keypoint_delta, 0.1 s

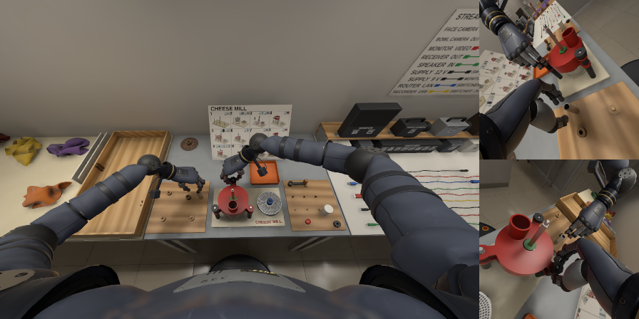R -27 637 350, 1 100 0, -97 1 -23, 22, tips 14 29 123, 23 67 125, 6 66 125, -10 40 62, -21 40 55. L -202 662 319, 0 100 0, -98 0 -18, 29, tips 15 -24 124, 24 -69 125, 7 -69 125, -10 -40 66, -21 -39 60. Base. Head 0 54. Camera 1625, 0 81 58, 100 0 0

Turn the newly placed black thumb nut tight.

R501500500485501487513500512t503511497i499493498m500494498r500500497l501500499 L500500500495500500504500501t500500500i500500500m500500500r500500501l501500500 B500500500
